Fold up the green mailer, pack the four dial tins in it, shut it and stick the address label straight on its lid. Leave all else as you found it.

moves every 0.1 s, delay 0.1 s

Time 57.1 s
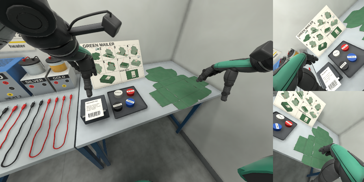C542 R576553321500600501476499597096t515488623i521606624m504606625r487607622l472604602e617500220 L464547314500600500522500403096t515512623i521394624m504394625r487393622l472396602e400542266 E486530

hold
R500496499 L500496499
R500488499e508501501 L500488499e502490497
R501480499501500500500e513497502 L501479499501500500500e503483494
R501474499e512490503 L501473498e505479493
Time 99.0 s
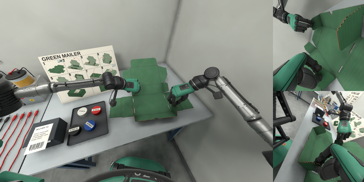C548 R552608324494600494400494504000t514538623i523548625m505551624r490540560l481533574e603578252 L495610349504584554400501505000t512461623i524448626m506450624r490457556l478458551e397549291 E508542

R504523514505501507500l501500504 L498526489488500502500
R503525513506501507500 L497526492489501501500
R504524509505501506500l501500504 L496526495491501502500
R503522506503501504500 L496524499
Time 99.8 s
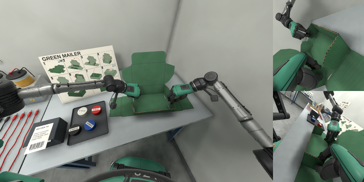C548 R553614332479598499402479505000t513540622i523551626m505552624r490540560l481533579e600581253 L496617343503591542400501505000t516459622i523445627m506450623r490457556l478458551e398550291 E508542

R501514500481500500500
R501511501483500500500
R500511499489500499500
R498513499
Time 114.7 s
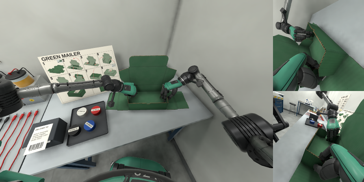C548 R545618339481594472402481504000t518540622i523552626m505550624r490540559l481533576e584574274 L490620349501590543400500501000t517459622i524446626m506450623r490457556l478458551e397549290 E508542

hold
R499504498506501499500
R499502496513501498500e518510480
R499501495516500498500e520511476
R499500496515500498500e517510479
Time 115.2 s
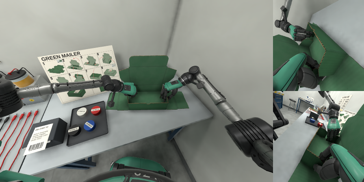C548 R545618339482596481402482503000t518540622i523552626m505550624r490540559l481533576e587576270 L490620349501590543400500501000t517459622i524446626m506449623r490457556l478458551e397549290 E508542

R499502498509501499500
R500503499
hold
hold
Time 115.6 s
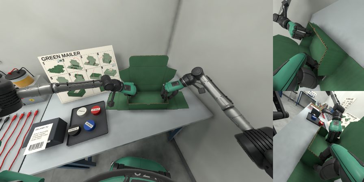C548 R545617339484599494401484500000t518541622i523552626m505551624r490540559l481533576e592578264 L490620349501590543400500501000t517459622i524446626m506449623r490457556l478458551e397549290 E508542

hold
Rl501499494
hold
hold
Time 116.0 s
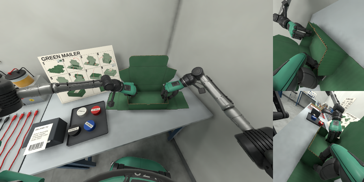C548 R545617339484598494401484500000t518541622i523552626m505551624r490540559l481532574e592578264 L490620349501590543400500501000t517459622i524446626m506449623r490457556l478458551e397549290 E508542

hold
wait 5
R500504502494500498500
R501504503487500496500
R500504503485500497500
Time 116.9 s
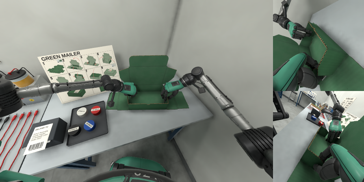C548 R545617339485598490401485501000t518541622i523552626m505551624r490540559l481532571e591577266 L489620349501590543400500501000t517459622i524446626m506449624r490457556l478458551e397549290 E508542

R500505503486500498500
R501508503488501499500l501502500
R501511502489501499500l500503502
R501513501490501499500l500503504
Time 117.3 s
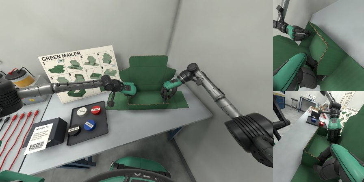C548 R545616340487595473401487502000t518539623i523551626m505550624r490540559l483532568e585573274 L490620349501590543400500501000t517459622i524446626m506449624r490457556l478458551e397550291 E508542

R501515500491501499500l499503508
Rl498503509
hold
hold
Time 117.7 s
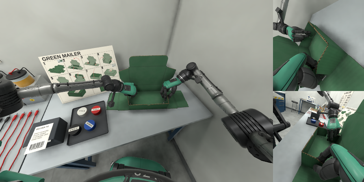C548 R545616340487594470401487502000t518539623i522551626m505550623r491540560l484533567e583572277 L490620349501590543400500501000t517459622i524446626m506449624r490457556l478458551e397550291 E508542

hold
R501515500493500499500 L500501501t500481491i498509497m499508496
R501514500494499499500 L500500500t500501500i500501500m500501500
R500512501494499499500 Li500499500m500499500
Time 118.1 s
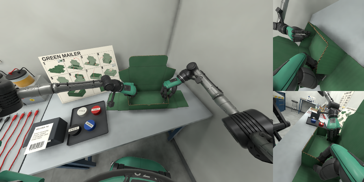C548 R546616340487595471401487502000t518539623i522551626m505550623r490540560l484533568e584572276 L489620349500590543400500501000t517459622i524445627m506449624r490457556l478458551e397550291 E508542

R500511500494499499500 L500500501t500501500i500499500m500499500
Lt500501500i500497500m500498500
L501499502t500501500m500497500
L501498502t499509500i500488499m500489500r500502503l500501503
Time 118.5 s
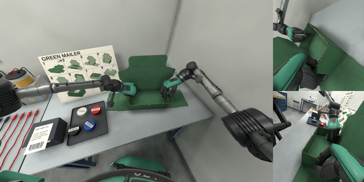C548 R546615341487595471401487500000t518539623i522551626m505550623r490540560l483533570e583571277 L489620348500591542400500501002t517462623i524443627m506447624r490457556l478458551e397549290 E508542

L501494502t498518501i500484500m500484501r500503504
L500477501t498517501i500487499m500485501r500502507l501502506
L499460501499500499500t499509501i500494499l501500503
L491460497496500496500t500501501r500500504l500500503
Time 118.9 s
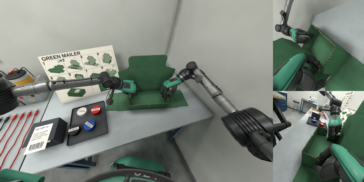C548 R545615341487595470401487500000t518539623i522551626m505550623r490540560l483533570e583571277 L489613348501591542400500501033t515478624i524429626m506431625r490460562l478460555e396548290 E508542

L483470493491501493500l500500502
L475484490488501491500m500499500r500500502
L472494489486501489500r500500502
L471499488485501488500l501500501
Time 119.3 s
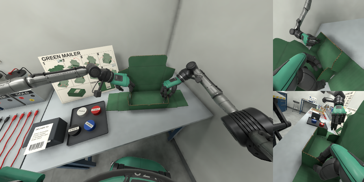C548 R545615341487595470401487500000t518539623i522551626m505550623r490540560l483533570e583571277 L482601344511595531401511501034t515478625i524428625m506429625r490460565l478460558e389543284 E508542

L470500489486502488500
R501512498495501502500 L466503492487502488500
R501512498495500505500 L461508497489501487500l500501501
R502512498494500506500 L457514505493501488500
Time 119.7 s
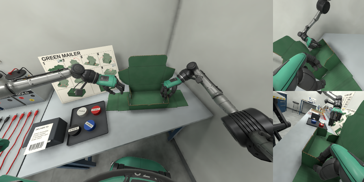C548 R545615341485594471401484500000t518539623i522551626m505550623r490540561l483533570e583571277 L469601338529595512404529500034t515478625i524428625m506429625r490460566l479460559e382544274 E508542

R502512499494501507500l499499499 L455520512497501490500e498504494
R502512499494501507500l499497499 L464526512499501493500e502506501
R502512498494500507500l500496498 L476531509500500495500
L489534505
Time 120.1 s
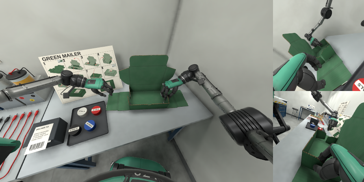C548 R546616341475592470404474499000t518539623i522551626m505549623r490540560l482532569e582571278 L453610342542590508409542500034t515478625i524428625m506429625r490460566l478461560e381546271 E508542

R501511498495501501500l501498501 L497531503500500499500
Rl501501503 L501520500
hold
Lt501502500
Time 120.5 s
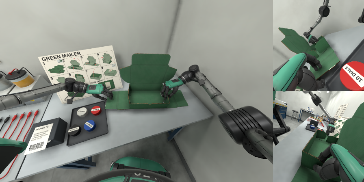C548 R546616341473591469404471499000t518539623i522551626m505550623r490540559l484530569e581571278 L451620342544589508410544500032t514476624i524428625m506429625r490460566l478461560e383551273 E508542

hold
L502502501t502503500
L512502497499499501500
L521501492499498502500t502504500
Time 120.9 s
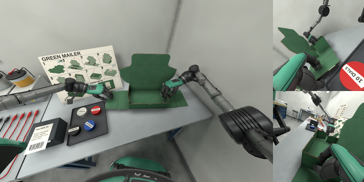C548 R546616341473591469404471499000t518539623i522551626m505550623r490540560l485531569e581571278 L452620342543590508410544500033t514477624i524428625m506429625r490460566l478461560e383551273 E508542

L521492492500498502500t502502500
L517481494500499502500t500499500
R500511497495501496500 L519468493500499502500t500498500i500501500
R499511497495501492500 L524460491500500502500t500493499i499503499m500502499r500500499l501500499
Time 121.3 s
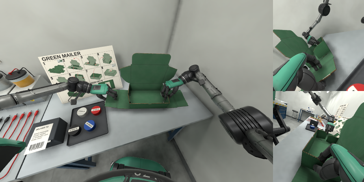C548 R546616341473591469404472499000t518539623i522551626m505550623r490540560l485531569e581571278 L460614338540591509409540498036t515480624i524428625m506429625r490460566l478461560e382549271 E508542

R498511497496501491500 L531459496500500501500t501489498i499505499m500504499r500500497l501500497
R498511497496501490500 L537463501t501487498i499505499m500505499e504491511
R498511498495501490500 L543470504t500502501i500498501m500498501r500500501l500500501
R498511498495501491500 L547477505i501496501l500500502
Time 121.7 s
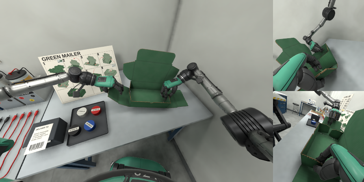C548 R546616341485594470401485500000t517538623i522550626m505550623r490540559l485530568e583571277 L473598336539592509408539498024t516473623i523433624m506433624r490460563l479461557e381544272 E508542

R498510498496500494500 L550487505500500498500t499506501
L545492504500500496500t499502500l500500501
L509493502t499498500
L470490500t500494500
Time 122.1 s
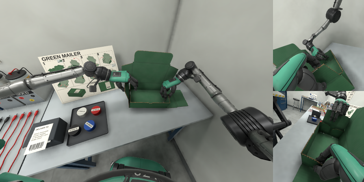C548 R546616341491595470400491501000t517538623i522550626m505549623r490540559l485530568e582571277 L492592337541591508409541498042t515486625i524429625m506428625r490459566l478461559e388546282 E508542

L451492498t500491499e479488472
L449496498t500492499
L450498499
L454499499
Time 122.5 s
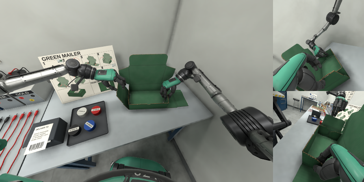C548 R546616341491595469400491501000t517538623i522550626m505548623r490540559l485530568e583571277 L473589336542590509409542498033t515477624i524429625m506428625r490460566l478461560e381542272 E508542

L471499500t500501500
Rl499502500
Lt500502500
hold
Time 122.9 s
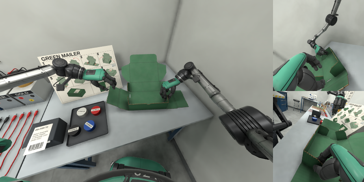C548 R545617340492594467400492501000t518538623i522551626m505549623r490540560l482532570e582570277 L463588336542590509409542498033t515477624i524429625m506428625r490460566l478461560e377540265 E508542

hold
R501504497507500501500 L511500511497501507500t500503500i500497500m500498500
R501504496514500502500 L522499523493501514500m500497500
R502504496517500503500 L529498529492500517500
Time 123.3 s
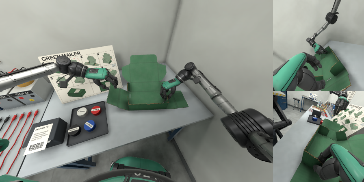C548 R545617340491596473400491500000t518538623i522551626m505549623r490540560l482532570e583572276 L466588339536593505407536498036t515479624i524427626m506427625r490460566l478461560e379540268 E508542

R502504496517500504500 L529499529493500518500e533497547
R501505496517500504500 L528502528493501518500e539493546
R500505496518500503500 L527507528493501517500e545494544
R500505496518500503500 L527513528493501517500e551495541
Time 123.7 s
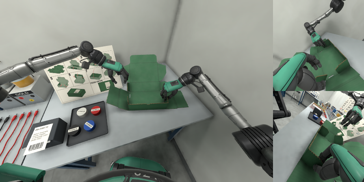C548 R545617340486599497401486497000t518539623i522551626m505549624r490540560l482532570e591578266 L476589351510599494401510496039t514480624i524426626m506425625r490460566l478461560e393541289 E508542

R501505496516500503500 L525515526493501516500
R501505497510500502500 L516510516496500510500
hold
hold
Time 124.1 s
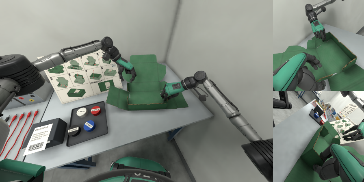C548 R545617339484597515401484494000t518539623i522551626m505549624r490540560l482532570e595581257 L484594359492599485400491497039t514480624i524426626m506425625r490460566l478461560e413539302 E508542

L499500500
hold
R501505499501500501500
L509500500501500499500
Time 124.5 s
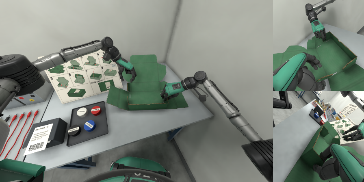C548 R545617339484597515401484493000t518539623i522551626m505550624r490540560l482532570e595581257 L484594359492599486400492497039t514480624i524426626m506425625r490460566l478461560e413539303 E508542

L528501501503500496500
L546502502504500494500
L553502503505499493500e523505509
Re503500498 L554502502506499492500e523504508
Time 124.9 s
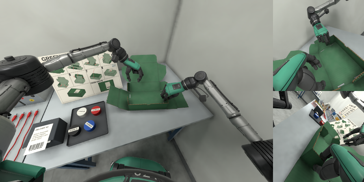C548 R545617339483597515402484493000t518539623i522551626m505550624r490540560l482532570e595581257 L498595359499599490400498496039t514480624i524426626m506425625r490460566l478461560e418541305 E508542

L553502502506499492500e525506507
L553501502506499491500e527507506
L553502502505499491500
L553502502506498492500
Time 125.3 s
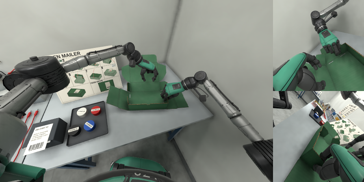C548 R545617339483597516402484493000t518539623i522551626m505550624r490540560l482532570e596581257 L522595360511599498401511495039t514480624i524426626m506425625r490460566l478461560e429543308 E508542

L553503502506498492500
L549506502505499492500
L539516502504499494500e529511499
L526525502503499496500
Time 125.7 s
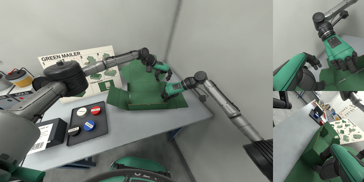C548 R545617339483597516402484493000t518539623i522551626m505550624r490540560l482532570e596581257 L543598361522598504403522494039t514480624i524426626m506425625r490460566l478461560e444548309 E508542

L512532501502500498500
L499531500
L486521499
L476510500
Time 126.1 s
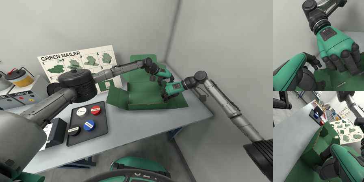C549 R545617339483597515402484493000t518539623i522551626m505550624r490540560l482532570e596581257 L547610361524597506403524495039t514480624i524426626m506425625r490460566l478461560e450554307 E508542

L471503500
L473495499
L482480499e478487502
L485470500499500501500
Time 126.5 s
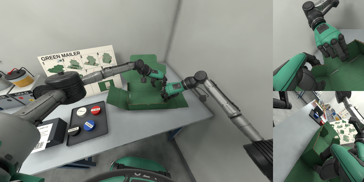C548 R545617339483597515402484493000t518539623i522551626m505550624r490540560l482532570e596581257 L536609361524597507403524495039t514480624i524426626m506425625r490460566l478461560e440555306 E508542

L477469500496500504500
L466476499494501506500
L456486499492502508500
L449494499491502509500e478488497
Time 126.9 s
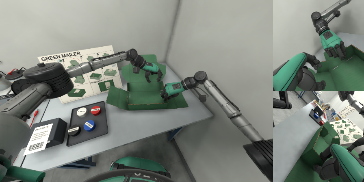C548 R545617339483597516402484493000t518539623i522551626m505550624r490540560l482532570e596581257 L524598361518598502402518494039t514480624i524426626m506425625r490460566l478461560e430548307 E508542

L447496499490502509500e479488496
L447496499491502509500e481490496
L447497499491502510500e484491496
L450499499491502509500e487493496
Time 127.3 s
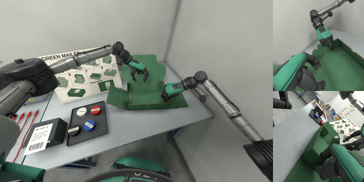C548 R545617339483597516402484493000t518539623i522551626m505550624r490540560l482532570e596581257 L501596360505599489400504495039t514480624i524426626m506425625r490460566l478461560e421543305 E508542

L457505499492502508500
L468508499494501506500
L484506500
hold
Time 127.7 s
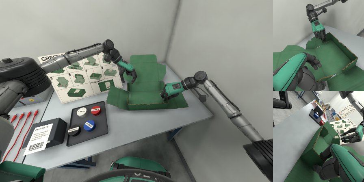C548 R545617339483597515402484493000t518539623i522551626m505550624r490540560l482532570e596581257 L484598359495598480400494497039t514480624i524426626m506425625r490460566l478461560e416542304 E508542

L500501500499500501500
hold
L500500500
L500502500t501495500i500505500m500504500
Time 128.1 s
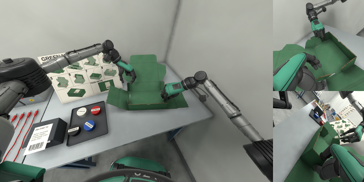C548 R545617339483597516402484493000t518539623i522551626m505550624r490540560l482532570e596581257 L484598359494598479400493497039t514480624i524426626m506425625r490460566l478461560e416542304 E508542

L500507500m500505500
L500511500t500495500i500506500m500505500
L500513500t500496500i500506500m500505500
L500513501t500497500i500506500m500505500
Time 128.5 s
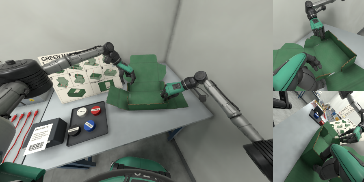C548 R545617339483597516402484493000t518539623i522551626m505550624r490540560l482532570e596581257 L484601359494598479400493497029t515475624i524431626m506430625r490460566l478461560e416543304 E508542

L501513501t500497500i500506500m500505500
L501513500t500496500i500506500m500505500
L500513500t500496500i500506500m500505500
L499510500t500496500i500506500m500505500
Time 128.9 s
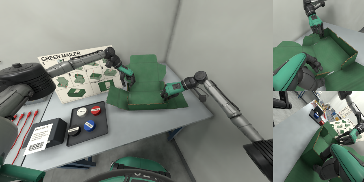C548 R545617339483597516402484493000t518539623i522551626m505550624r490540560l482532570e596581257 L484607359494598479400493497018t515471624i524439626m506436625r490460566l478461560e417546304 E508542

L500506500t500496500i500506500m500505500
Lt500496500i500506500m500505500
Lt500496500i500506500m500505500
Lt500496500m500505500
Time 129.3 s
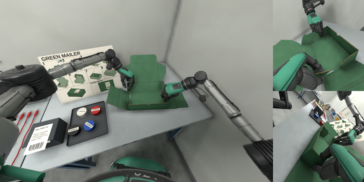C548 R545617339483597516402484493000t518539623i522551626m505550624r490540560l482532570e596581257 L484609359494598479400493497007t515467624i524446626m506443625r490460566l478461560e418547303 E508542

Lt500496500m500505500
Lt500495500m500505500
Lt500495498i499505498m500502498
Lt502480492i496512495m499509494r500500498l501499498
Lt504467483i494517492m499515490r500500497
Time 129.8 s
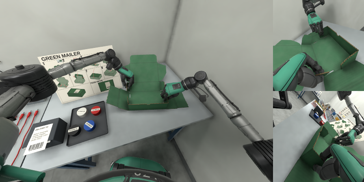C548 R545617339483597516402484493000t518539623i522551626m505550624r490540560l482532570e596581257 L484609359494598479400493497000t515464625i524450626m506447626r490460566l478461560e418547303 E508542

Lt505463479i494519490m499517489l501500497
Lm499517490r500500497l501500497
Lr500500497
Lt506464480i493519490l500500498
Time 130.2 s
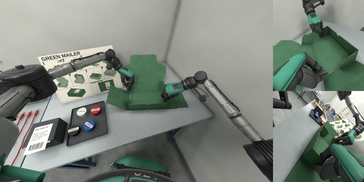C548 R545617339483597516402484493000t518539623i522551626m505550624r490540560l482532570e596581257 L484609359494598479400494497000t515461623i524450625m506448624r490460562l479461556e418547303 E508542

Li494520490r500500497l500500498
L500501500501501501500
L502503500503501501500r500499497l500499498
L503504496509500501500e486495495
L503505492515500501500
